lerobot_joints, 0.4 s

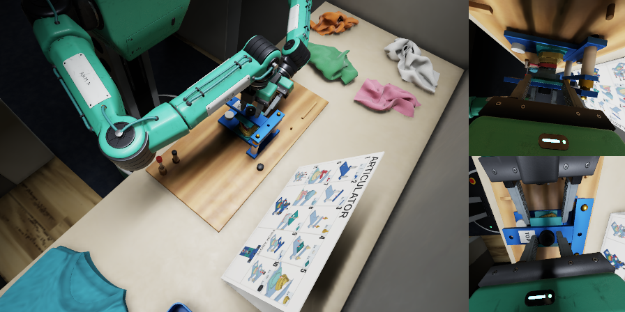R joints 82 18 -79 100 84 -100 163, 535 0 934, 0 0 -100, 99 13 0, 40. L joints 66 48 -79 110 117 -39 -52, 535 41 909, 1 -88 -47, 100 1 0, 65. Torso joints 569. Base. Camera 805 -487 1612, -26 42 -87, 77 63 7
{"right_j1.pos": 82.0, "right_j2.pos": 18.3, "right_j3.pos": -78.6, "right_j4.pos": 100.2, "right_j5.pos": 84.0, "right_j6.pos": -99.9, "right_j7.pos": 163.1, "right_grip.pos": 36, "left_j1.pos": 66.0, "left_j2.pos": 48.3, "left_j3.pos": -78.7, "left_j4.pos": 109.7, "left_j5.pos": 116.7, "left_j6.pos": -38.7, "left_j7.pos": -52.0, "left_grip.pos": 59, "t1.pos": 569.1, "forward.pos": 0.0, "left.pos": 0.0, "turn_left.pos": 0.0}

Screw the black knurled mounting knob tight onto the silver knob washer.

{"right_j1.pos": 82.1, "right_j2.pos": 18.4, "right_j3.pos": -78.7, "right_j4.pos": 100.5, "right_j5.pos": 83.7, "right_j6.pos": -99.8, "right_j7.pos": 161.3, "right_grip.pos": 41, "left_j1.pos": 66.1, "left_j2.pos": 48.3, "left_j3.pos": -78.8, "left_j4.pos": 109.8, "left_j5.pos": 116.6, "left_j6.pos": -38.6, "left_j7.pos": -51.7, "left_grip.pos": 50, "t1.pos": 569.1, "forward.pos": 0.1, "left.pos": 0.0, "turn_left.pos": 0.0}
